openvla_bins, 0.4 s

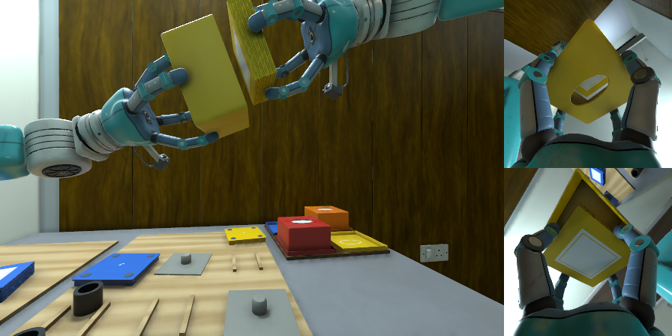R 11 -155 268, -94 33 3, -6 -8 -100, 100, tips 0 -58 124, 53 0 124, 0 56 124, -54 0 123. L -84 -104 286, 93 -36 0, 0 -1 100, 115, tips 0 64 124, 62 0 125, 0 -64 124, -63 0 124. Base. Head 0 0. Camera 241, 0 -100 0

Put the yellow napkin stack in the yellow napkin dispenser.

125 134 135 129 129 126 172 128 128 128 128 128 128 128 128 128 128 128 128 128 128 128 128 128 128 202 128 128 128 128 128 128 128 128 128 128 128 128 128 128 128 128 128
